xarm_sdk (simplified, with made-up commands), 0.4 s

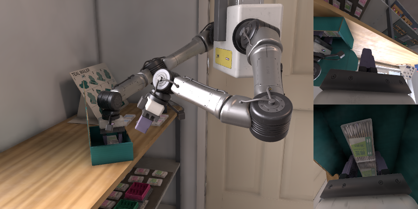R 571 114 35, -1 0 -100, 99 14 -1, 46. L 465 316 160, 50 -3 -87, 7 100 1, 0. Base. Camera 518 1241 483, -11 -96 -26, -99 12 -2
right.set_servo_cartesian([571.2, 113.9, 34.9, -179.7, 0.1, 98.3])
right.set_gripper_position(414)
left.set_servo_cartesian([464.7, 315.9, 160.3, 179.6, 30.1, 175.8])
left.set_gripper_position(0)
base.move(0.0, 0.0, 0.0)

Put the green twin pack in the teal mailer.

right.set_servo_cartesian([571.9, 113.8, 16.8, -179.8, 0.1, 98.4])
right.set_gripper_position(558)
left.set_servo_cartesian([464.8, 315.9, 160.4, 179.7, 30.1, 175.8])
left.set_gripper_position(1)
